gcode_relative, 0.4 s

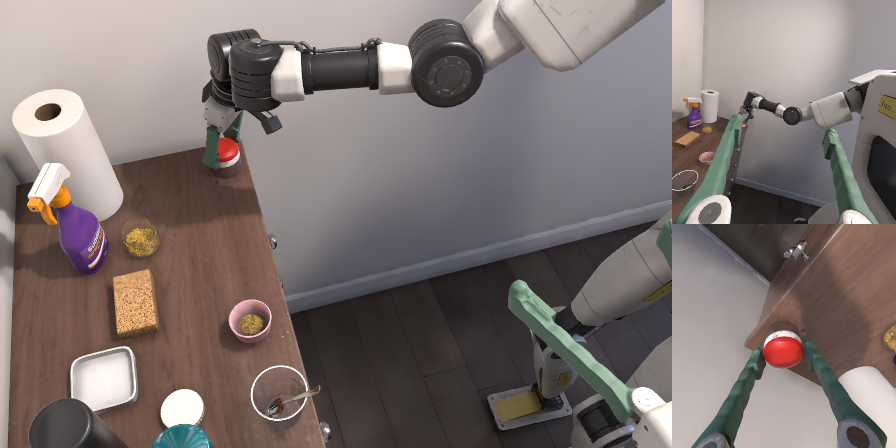R 692 -502 61, 21 -19 -96, 65 76 0, 60. L 426 143 484, 5 -100 -7, -99 -6 14, 124. Camera 706 338 905, -16 -57 -80, -96 28 0

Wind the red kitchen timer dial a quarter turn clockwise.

T1 G91 G1 X-0.7 Y0.1 Z-0.5 A0.0 B-0.5 C-16.2 S50.8
